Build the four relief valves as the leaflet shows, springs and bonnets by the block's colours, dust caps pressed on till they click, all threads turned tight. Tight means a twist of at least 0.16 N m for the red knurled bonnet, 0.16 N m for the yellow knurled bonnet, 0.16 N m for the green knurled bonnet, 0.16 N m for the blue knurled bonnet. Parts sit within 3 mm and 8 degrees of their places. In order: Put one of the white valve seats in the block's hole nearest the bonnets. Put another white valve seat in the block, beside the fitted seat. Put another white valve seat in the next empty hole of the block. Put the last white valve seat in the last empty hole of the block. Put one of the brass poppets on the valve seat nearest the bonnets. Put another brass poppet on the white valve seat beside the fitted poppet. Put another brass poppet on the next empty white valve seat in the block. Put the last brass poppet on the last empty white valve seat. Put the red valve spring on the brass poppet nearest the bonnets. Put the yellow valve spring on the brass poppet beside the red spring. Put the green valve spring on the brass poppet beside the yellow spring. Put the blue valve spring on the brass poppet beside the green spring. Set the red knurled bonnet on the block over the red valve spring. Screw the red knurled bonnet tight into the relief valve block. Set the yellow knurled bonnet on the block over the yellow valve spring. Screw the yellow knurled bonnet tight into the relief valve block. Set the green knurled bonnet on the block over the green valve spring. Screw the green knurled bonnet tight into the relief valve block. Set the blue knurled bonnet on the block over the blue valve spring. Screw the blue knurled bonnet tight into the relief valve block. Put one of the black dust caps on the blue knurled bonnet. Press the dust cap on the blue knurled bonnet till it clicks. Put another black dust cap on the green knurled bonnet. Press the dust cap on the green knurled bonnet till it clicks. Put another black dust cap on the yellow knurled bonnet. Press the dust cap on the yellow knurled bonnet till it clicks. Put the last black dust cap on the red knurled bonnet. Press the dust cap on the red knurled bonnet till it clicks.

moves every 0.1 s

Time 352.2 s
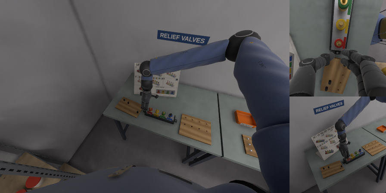C550 R500682378501600499470499405018t500479677i515520678m485520678e600552363

R445510527
R445511527e444512512
R446511526e446511509
R447510526e445511507
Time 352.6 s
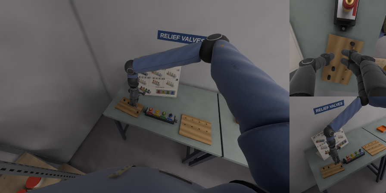C550 R477687390501600499470499405018t500479677i515520678m485520678e576556368

R454509522
R462507519
R471505514
R480503509
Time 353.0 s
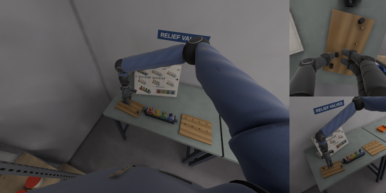C550 R462690397500600499470500405018t500479677i515520678m485520678e558560369

R488501506
R493501503
R496500501
hold
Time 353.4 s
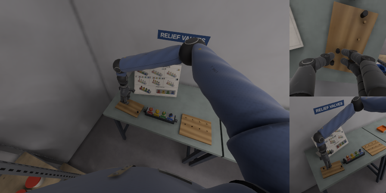C550 R460690399500600500470500405018t500479677i515520678m485520678e554561369

hold
hold
hold
R500506499
R500512499
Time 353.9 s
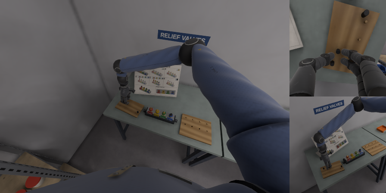C550 R460692399500600500470500405018t500479677i515520678m485520678e554562369

R499513498
R499509499
hold
R500500499
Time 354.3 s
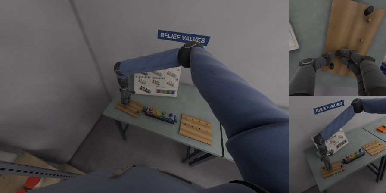C550 R460696399500600500470500405018t500479677i515520678m485520678e554565368

hold
hold
Rt500504500i500496500m500497500
Rt500505500i500495500m500496500
Rt500505500m500496500
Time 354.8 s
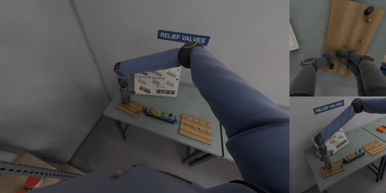C550 R460696399500600500470500405011t500483677i515516678m485517678e554565369

Rt500505500i500495500m500496500
Rt500502500i500499500m500496500
Rt500499500m500496500
Rm500496500
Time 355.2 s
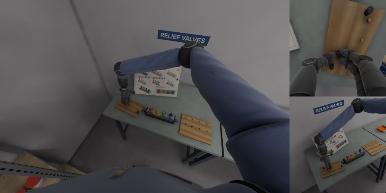C550 R460696399500600500470500405008t500483677i515516678m485513678e554565369

Rm500496500
Rm500496501
Rt500501500m500499500
Rt500504499i500497499m500499499
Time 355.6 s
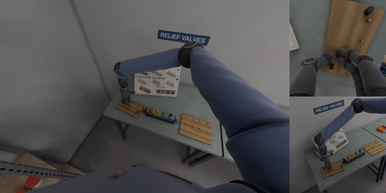C550 R460696399500600500470500405007t500483677i515515678m485509678e554565369

hold
R500498499i500496499
R503492497
R508486495
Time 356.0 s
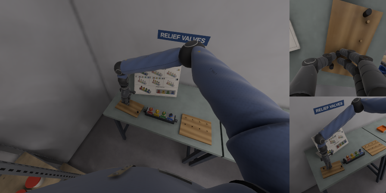C550 R461694398500600500470500405005t500485677i515515678m485509677e555564369

R522482489
R536481482e539485500
R547481477e550485498
R552482475e556487495
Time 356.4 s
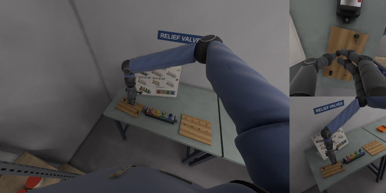C550 R477687391500600501470501405005t500485677i515515678m485509677e571558369

R555484474e558487492
R554482475
R553481475
R553484473
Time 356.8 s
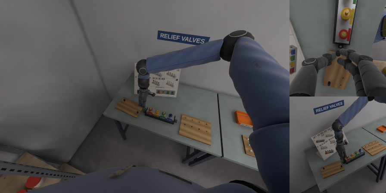C550 R500680380500600501470501405005t500485677i515515678m485509677e595552364

R554483474
R554483475e553484479
R552484475
R548487476
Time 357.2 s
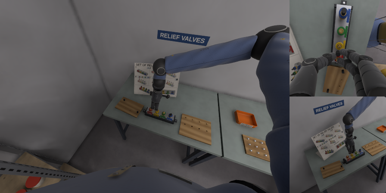C550 R523673370499600501470501405005t500485677i515515678m485509677e618545356

R542495480
R533504484
R520509490
R509511495e508507495
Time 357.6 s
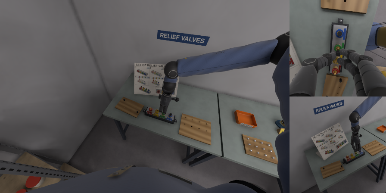C550 R535675365500600500470500405005t500485677i515515678m485509677e632546348

R502509498e502503499
R500505499e502504499
R499501499e502503499
hold
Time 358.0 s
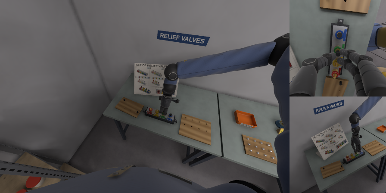C550 R536678364500600500470500405005t500485677i515515678m485509677e633548348

hold
hold
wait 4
R499499499
R499500500
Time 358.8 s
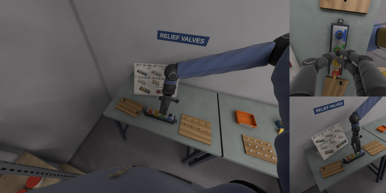C550 R536678365500600500470500405005t500485677i515515678m485509677e632548348

R499501500
R499502499
R499502499
R499503499
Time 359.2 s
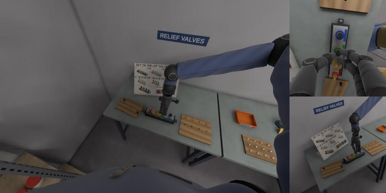C550 R536680365500600500470500405005t500485677i515515678m485509677e632549348

R499504499
R498504499
R498504499
R499503499
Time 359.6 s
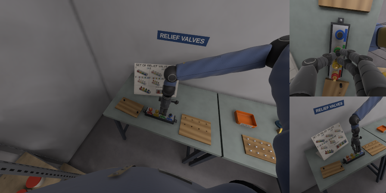C550 R536682365500600500470500405005t500484677i515515678m485509677e632550348

hold
hold
hold
Rt500501499i500498499
R499498499t500501500i500500501
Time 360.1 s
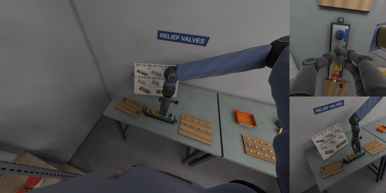C550 R536682365500600500470500405005t500484677i515515678m485509677e632551348

Rt500499500i500502500m500502500
Rt500497500i500503500m500503500
Rt500496500i500504499m500505500
Rt500495500i500504500m500508501
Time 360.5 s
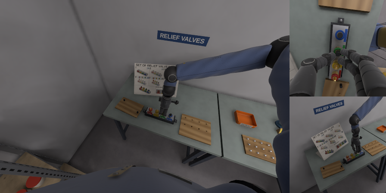C550 R536682365500600500470500405010t500482677i515518678m485511677e632551348

Rt500497500m500508501
Ri500501500
hold
hold
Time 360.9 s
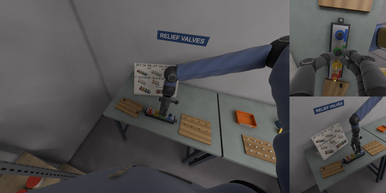C550 R536682365500600500470500405018t500479677i515520678m485519678e632551348

R499497499m500501500
R499494499
R498490499
R498486499
